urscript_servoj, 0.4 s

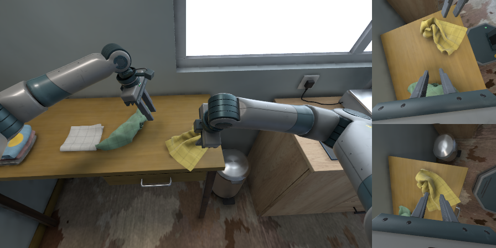R joints 63 32 -76 128 48 -94 -4, 541 -72 941, 39 14 -91, -92 0 -39, 37. L joints 72 32 -73 92 81 -84 -43, 658 111 958, 4 -26 -96, -98 16 -8, 35. Torso joints 765. Base. Head -3 49. Camera 135 -4 1487, 66 -3 -75, -5 -100 0
servoj([1.0987, 0.5597, -1.3300, 2.2342, 0.8359, -1.6402, -0.0729]) # right
rq_move(182) # right
servoj([1.2580, 0.5620, -1.2710, 1.6140, 1.4181, -1.4625, -0.7467]) # left
rq_move(186) # left
set_torso([0.765])
set_base([0.000, 0.000, 0.0000])
set_head([-0.0504, 0.8508])

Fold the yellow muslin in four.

servoj([0.9700, 0.4717, -1.5415, 2.4294, 0.3773, -1.8324, 0.1124]) # right
servoj([1.2207, 0.5940, -1.2570, 1.6517, 1.4527, -1.4388, -0.8318]) # left
